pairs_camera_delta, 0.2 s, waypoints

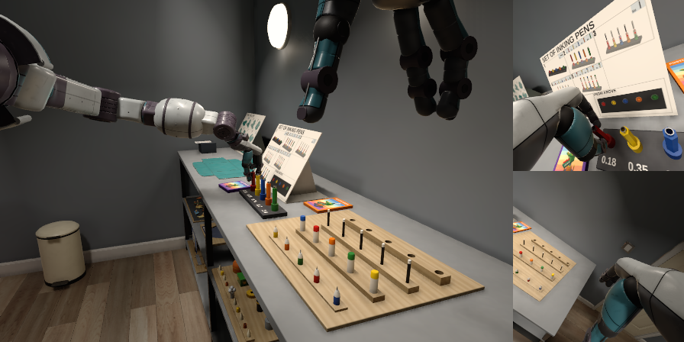R 115 -66 307, 2 97 23, 93 -10 35, 119, tips 21 -14 152, 30 130 154, 6 130 155. L -14 19 1349, 5 96 26, -64 24 -73, 12, tips 21 -35 153, 23 -81 155, 9 -53 92. Base. Camera 415, -2 -97 -23

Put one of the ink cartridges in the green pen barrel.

L: position x=+0 y=-8 z=-2 grip=-1 thumb thumb_x=+0 thumb_y=+1 thumb_z=+0 index index_x=+0 index_y=+0 index_z=+0 middle middle_x=+0 middle_y=+0 middle_z=+1 | base forward=+0 left=+0 turn_left=+0.0
